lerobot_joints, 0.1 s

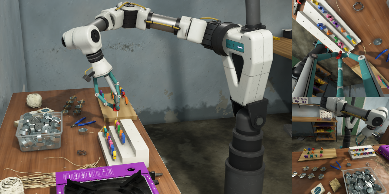R joints 113 36 -112 83 -63 95 -55, 518 -147 152, -34 -2 -94, 13 -99 -2, 3, tips 0 -14 199, 4 3 199, -5 2 199. Torso joints 253. Base. Camera 894 1190 647, -33 -89 -31, -94 35 0
{"j1.pos": 113.4, "j2.pos": 35.7, "j3.pos": -112.0, "j4.pos": 82.8, "j5.pos": -63.1, "j6.pos": 95.3, "j7.pos": -55.2, "grip.pos": 2, "thumb_x.pos": 0.0, "thumb_y.pos": -14.4, "thumb_z.pos": 198.9, "index_x.pos": 3.5, "index_y.pos": 2.6, "index_z.pos": 199.3, "middle_x.pos": -4.8, "middle_y.pos": 2.4, "middle_z.pos": 198.8, "t1.pos": 252.9, "forward.pos": 0.0, "left.pos": 0.0, "turn_left.pos": 0.0}

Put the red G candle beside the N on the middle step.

{"j1.pos": 112.7, "j2.pos": 25.6, "j3.pos": -111.0, "j4.pos": 79.0, "j5.pos": -65.2, "j6.pos": 97.5, "j7.pos": -69.4, "grip.pos": 2, "thumb_x.pos": 0.0, "thumb_y.pos": -4.5, "thumb_z.pos": 195.9, "index_x.pos": -10.3, "index_y.pos": -5.5, "index_z.pos": 193.3, "middle_x.pos": 8.1, "middle_y.pos": -4.6, "middle_z.pos": 192.9, "t1.pos": 253.6, "forward.pos": 0.0, "left.pos": 0.1, "turn_left.pos": 0.0}
